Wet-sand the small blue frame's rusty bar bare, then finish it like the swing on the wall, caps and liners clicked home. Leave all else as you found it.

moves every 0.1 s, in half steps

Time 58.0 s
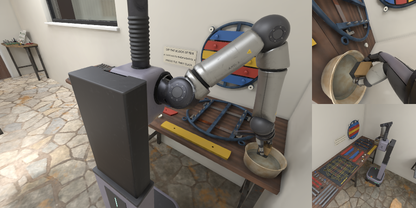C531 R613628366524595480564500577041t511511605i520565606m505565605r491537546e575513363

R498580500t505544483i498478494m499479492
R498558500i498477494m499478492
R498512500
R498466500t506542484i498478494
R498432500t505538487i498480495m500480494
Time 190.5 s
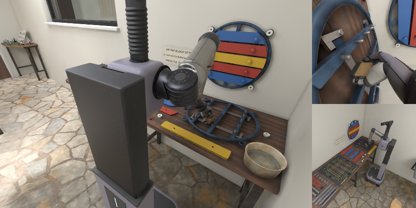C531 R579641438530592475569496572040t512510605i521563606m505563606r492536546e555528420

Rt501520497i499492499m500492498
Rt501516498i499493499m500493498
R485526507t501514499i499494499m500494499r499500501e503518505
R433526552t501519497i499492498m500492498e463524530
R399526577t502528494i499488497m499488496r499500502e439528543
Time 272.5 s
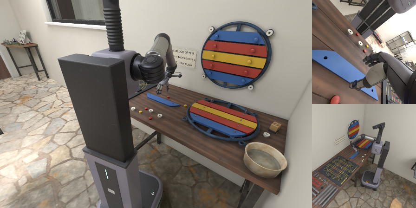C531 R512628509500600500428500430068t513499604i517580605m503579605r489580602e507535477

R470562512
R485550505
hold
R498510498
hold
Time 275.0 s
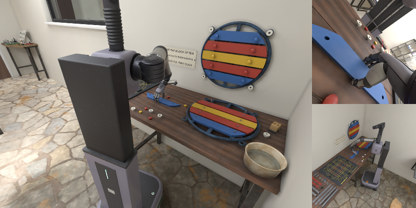C531 R508644511500600500436500423056t512505604i517574605m503574605r489573602e505551480

Rt501519499i500491500m500495500r500498500
R498498498r500497500
R498494498t500519498i500489499m500494499
R498486498t500518498i500489500
R500458500e504462497
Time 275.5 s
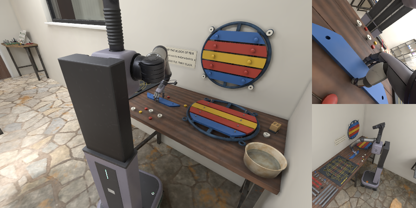C531 R508644511500600500436500423053t513507605i517573605m503573605r489573602e505550480

R502428498
R511406492500506500500
R524402485500516500500
R546420475500538500500
R566446464500562500500
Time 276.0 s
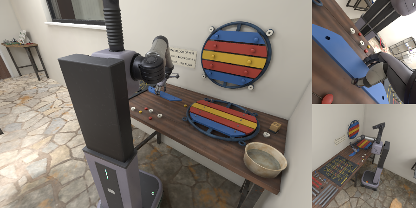C531 R511629510500600500430500428053t513507605i517573606m503573605r489573602e506536478

R583468457500578502500
R595482453498586502500e584456461
R598486450498588500500e587462456
R600490450498588500500
R598490448500588500500t499518498r501497500
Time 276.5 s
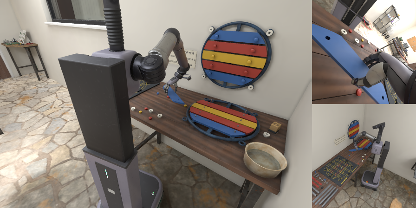C531 R527624502500600500404500471053t513507605i517573606m503573605r489573602e521527470

R600490448500588498500
R600492450500588498500
R600492452500588498500
R601492453500588500500e564482440
R604494457500588500500e561486439
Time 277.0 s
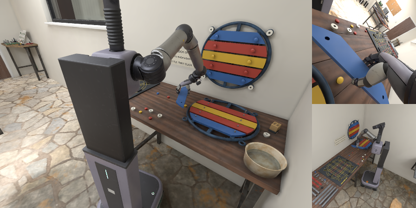C531 R549623492500600500407500536053t512507605i517573606m503573605r490573602e535522460

R608496460500588500500
R615498463500588498500
R620500466500588498500
R626500469500588498500
R631502474500588500500
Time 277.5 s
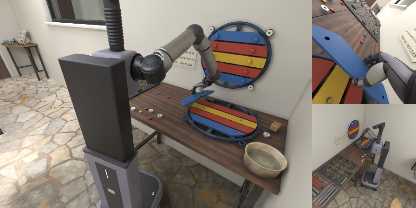C531 R573623485500600500444500583053t512507605i517573606m503573605r490573602e545522450

R632504476500588500500e540526464
R634506477500588498500
R633504480500588498500
R635504479500590498500
R633504480500590498500
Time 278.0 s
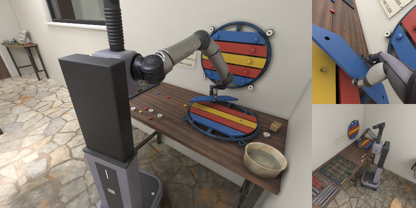C531 R599625480499600499501501600053t512507605i517573606m503573605r490573602e551528445

R631504482502588498500
R623508482502584498500
R599520486502576498500
R571530490500566498500
R540528496500546498500
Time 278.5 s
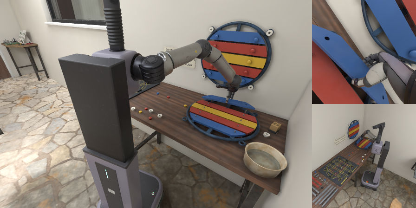C531 R622628477499600500554501584053t512507605i517573606m503573605r490573602e554539446

R516516499500526498500
hold
hold
hold
hold
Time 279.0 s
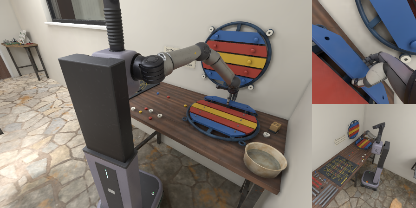C531 R625630476500600500563500577053t512507605i517573606m503573605r490573602e554541447

hold
hold
R496496501
hold
R496496501
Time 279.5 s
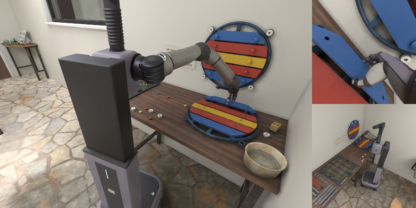C531 R624630477500600500563500578053t512507605i517573606m503573605r490573602e554541447

hold
hold
R498500500502500502500
R498504500
R498510500
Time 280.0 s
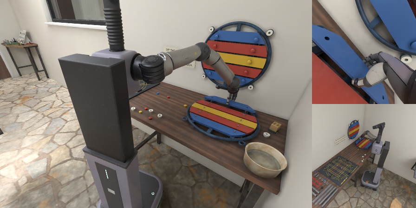C531 R624631477499600500563500578053t512507605i517573606m503573605r490573602e554541447

R496514501502500502500t499518498m501494500r500497500
R496518499e509518492
R498520498e507520493
R498522498e509522492
R498520500
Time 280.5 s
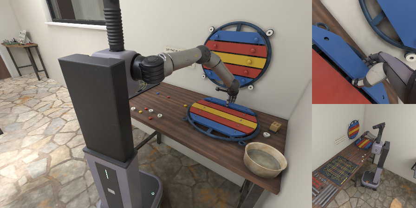C531 R624635477498600501563500578053t512507604i517573606m504573605r490573602e555545446

R498514500
hold
hold
hold
hold
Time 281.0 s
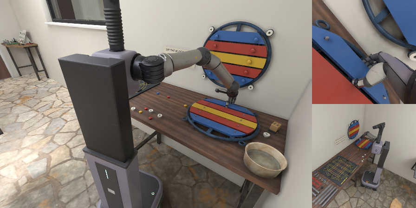C531 R624637477499600501563500577053t512507604i517572606m504573605r490573602e555547445

hold
R498500498t500510500i500495500m500497500r500499500
R498502498t500501500i500500501m500500501r500501500
Rt500499500i500502500m500502500r500502500
Rt500498500i500503500m500503500r500503500
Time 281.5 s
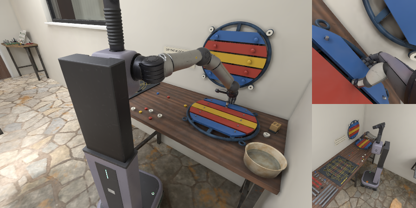C531 R624637477499600501563500577055t512506605i517574606m504574606r489574602e555547445

Rt500496500i500504500m500504500r500504500
Ri500502500m500502500
R496494499t500495500i500499500
R496486499i500499500
R498470498t500494500
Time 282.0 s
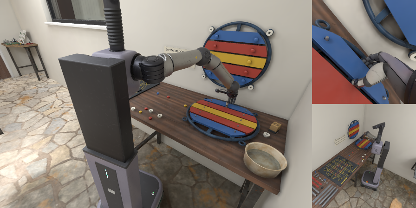C531 R624637477498600501563500578058t512506605i517576606m504577606r489578602e555547445

R498454498t500493499
R496446499
R496454499
R498470500t501501500
Ri500501499
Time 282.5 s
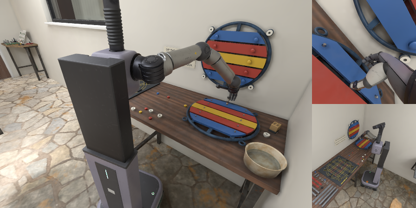C531 R624629477499600501563500578065t512499604i517576606m504577606r489578602e554540446

Rm500500499
hold
Rt500501500
hold
hold
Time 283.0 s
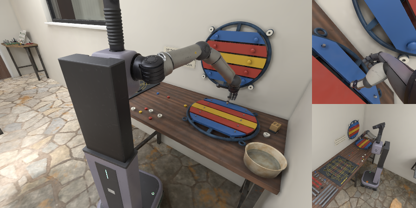C531 R624628477499600501563500578063t512501604i518577605m504577605r489578602e554540446

Rt500499500i500502500m500501500r500499500
Rt500495501i501506501m500504501r500486498
Rt500491500i502509500m501509501r501463483
Rt500491499i502509499m501511500r502460466
Rt500494498m501509499r502474458
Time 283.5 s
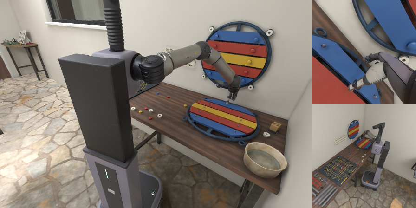C531 R624628477499600501563500578077t512494605i519585605m504583606r490550593e554540446

hold
hold
Rr500500496
hold
hold
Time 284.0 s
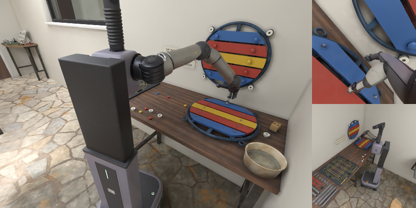C531 R624628477499600501563500578081t512490603i520589604m505590605r491534556e554540446

hold
hold
hold
hold
hold
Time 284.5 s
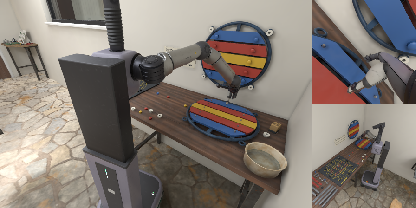C531 R624628477499600501563500578081t512490603i520589604m505590605r491534556e554540446

hold
hold
hold
hold
hold
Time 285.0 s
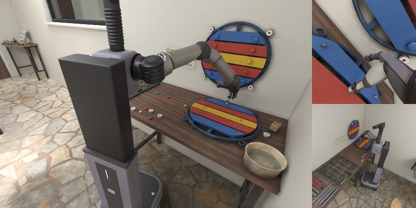C531 R624628477499600501563500578081t512490603i520589604m505590605r491534556e554540446

R461498498500482500500t500503501i500499500m500498500
R422498495500464500500t500515501i500490501m500489500
R374498494500442500500t500517501i500486501m500487500e497428472
R345498492500428498500t500514500i500487500m501487500
R327500493500420498500t500506500i500489500m501488500
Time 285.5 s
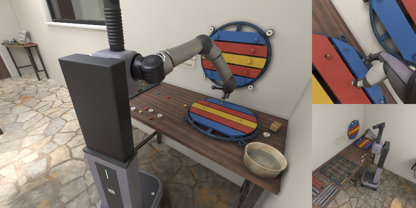C531 R610629476499600501542500591058t512506604i520575605m505577605r491534556e553530443

R319500493500416498500t500503500i500499500m500496500
R317500493500414500500t501510500i500498500m500497500r500500499
R317500493500414500500t500504500i500497500m500497500r500499500e477454498
R319500491500414500500m500495500e474460505
R319500491498414500500t500499500i501500500m500499500e472466512
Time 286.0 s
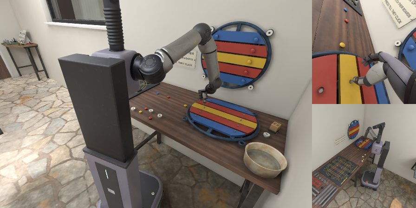C531 R575629475500600500487500599044t513513604i520569605m505569605r491533556e549519441

R318500489498416500500t500507500i500497500m500498500r500500499
R319498491498418502500t500499500r500501500
R318498489500420502500t500505500i500496500m500496500r500501499
R318498489500420502500t500497500i500499500m500499500r500500501e460482534
R318500489500422502500e457486539
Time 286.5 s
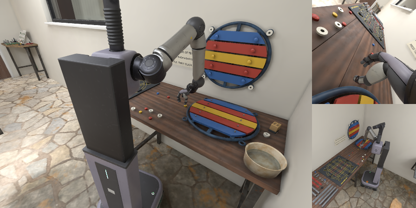C531 R540629473500600500436500577038t513515604i520566605m505566605r491534555e542514446

R318500489498422500500e452490546
R321500491498422500500t500498500
R323500490500424500500r500500499
R333504490500428502500
R351510491500432502500
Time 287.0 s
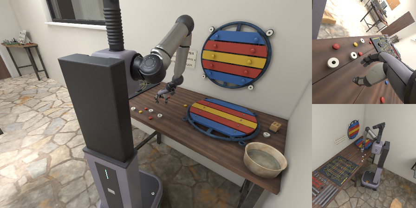C531 R505629472501600500406501535041t512512604i520566605m505567605r491534555e531513456

R390528491500440502500
R427544494500450500500
R461540498500466502500
R482526500
hold
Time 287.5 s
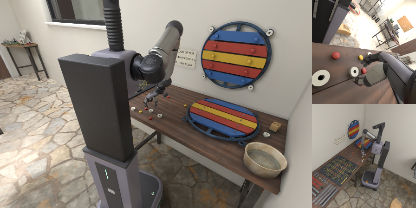C531 R490636471500600500400500504042t512512604i520566605m505567605r492534555e522519466

R498502498500498500500
hold
hold
R498512500e511514502
R498524500t500504500i500496500m500496500e515526505
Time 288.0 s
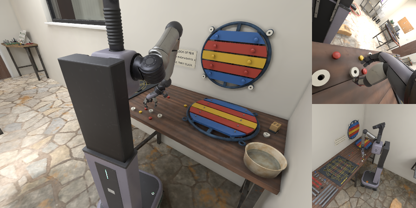C531 R490636471500600500400500503042t512512604i520566605m505567605r492534555e522520467

R498532500t500511500i500489500m500489500e518534509
R500532500t500506500i500497500m500498500e514532509
R500526500t500501500i500497500m500498500e510526508
R498518500t500504500i500496500m500496500e507520505
R498510500t500504500m500495500e505512503
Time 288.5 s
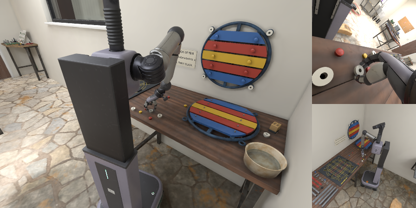C531 R490642471500600500400500503028t512519605i520559606m505560605r492534555e525526468

Rm500495500e502506502
Rt501506499i499496499m500498499
Rt502514496i499493498m500495498r500500498
Rt502521494i499490497m499493497
Rt502520494r500500497
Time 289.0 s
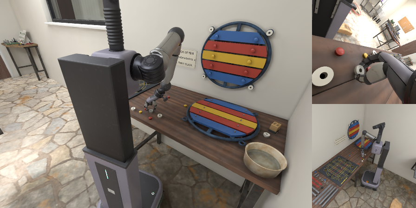C531 R490643471500600500400500503023t512521604i520557606m505557605r492534554e525526468

R498496500t502520494i499488497m500491497
R500488500500504500500r500500498
R511472504500520500500r500500498
R528458509500540500500
R557462521500558500500r500500498
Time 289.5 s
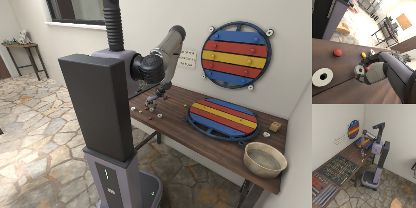C531 R491640471500600500400500508023t512521604i521556606m506556605r492534551e527523466

R583476530500568500500e571480437
R607490538500576500500t503520494m499492497r500501498e573494437
R618496542500580500500e571500437
R625498543500582500500e563502439
R627498544500582498500e556504442
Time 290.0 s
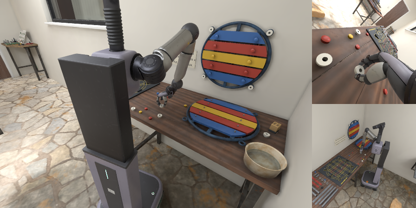C531 R512636479499600500418500558022t512521604i521556606m505556605r492535548e541521454

R627500544500582498500t502516495i498490497m500494498r500501499
R627498544500584498500t502513497i498492498m500495499
R627498546500584500500r500501499
R627496546500584500500t502516496i498490497m500494498
R625496545496582501500t502518495m500493498
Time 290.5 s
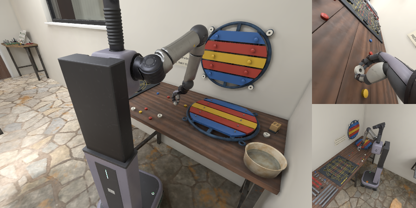C531 R534637487500600499457500591023t513521605i521557606m505556605r491536547e548522445

R623494543492582502500t502519494i498489496m500493497
R619492544490582502500i498489497
R617492544488582502500t502518495
R617490544488582502500t502520494m500492497
R616490542489582504500i498488496
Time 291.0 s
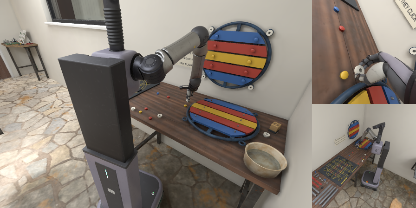C531 R561636496496600494518507598023t513521604i520557606m505556605r491536547e549524446

R616490542489582504500
R616490542489582504500
R614490543488582502500
R614490543488582502500
R608490542490578502500
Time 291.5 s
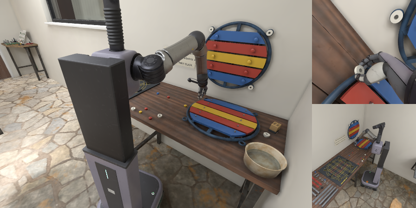C531 R584634504487599490567516572022t513521604i520556605m505556605r491536547e547530452

R597492536490570502500
R566502526494548501500
R535512513t502517495i498490497m500494498
R511512504t501514496i498491497m500495498
R502508500
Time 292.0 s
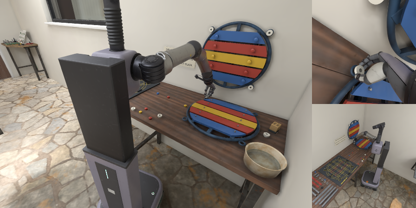C531 R597635509483598490586520547023t513521604i520557605m505556605r491536547e546541457

hold
Rt501515496i499491498
hold
hold
R498500500500502500500
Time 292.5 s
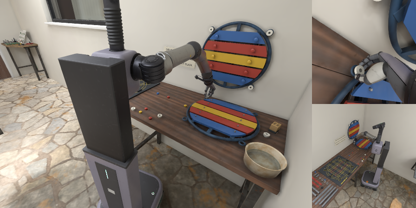C531 R597636509483598491586519547023t513521604i520557605m505556605r491536547e546542457

R500504502
R500506502
R500508502
R500504502502500498500
R500502502503500493500
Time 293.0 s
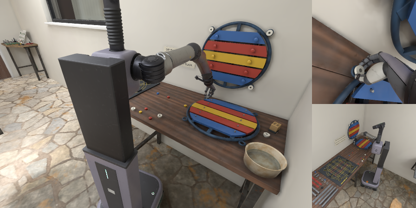C531 R598637510483598491587519546023t512521604i520557605m505556605r491536547e546544458

R498502500507500484500
R493502497512500477500
R489502496513500475500
R491500494513500475500
Rm501495499
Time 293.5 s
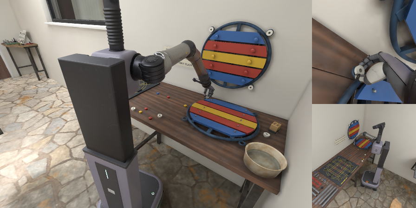C531 R597638510494600496588507547023t512521604i520556605m505556605r491536547e539541464

hold
R498496498503500495500
hold
hold
Ri498490497
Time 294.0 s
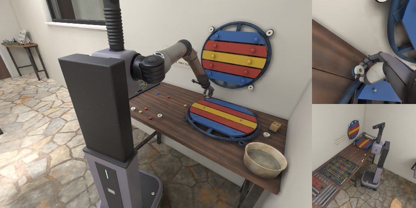C531 R597638509500600500588500547023t512521604i520557606m506557605r491536547e535541467

Rt501511497i498493498m500496498
R498500498t500504499i499498499m500499499
R498502498t500499500i500501500m500501500
Rt500498500i501502500m500502500
Rt500497500i501503500m500503500
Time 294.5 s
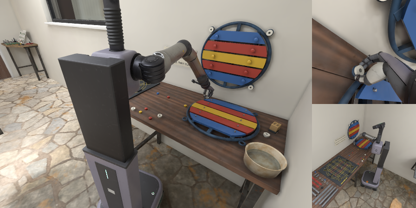C531 R597639509500600500588500547027t512519604i520558606m506558605r491536547e535541467

Rt500496500i500504500m500504500
Rt501495500i500506500m500505500r500499504
R496486499t501497500
R495476497t501506500i499494500m499495500r500498508
R495476497t500506500i499494500m499495500
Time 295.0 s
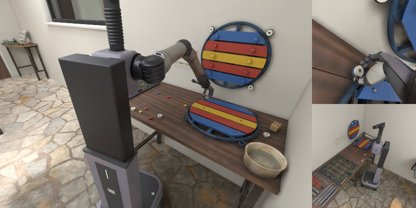C531 R597637509500600500588500547035t513516604i520563606m506562605r492534552e535540467

R497486496t500506500i500494500m499495500
R498494498t500504500i500494500m500495500
Rt500504500i500494500m500495500
Rt500504500i500494500m500495500
Rt500504500i500494500m500495500
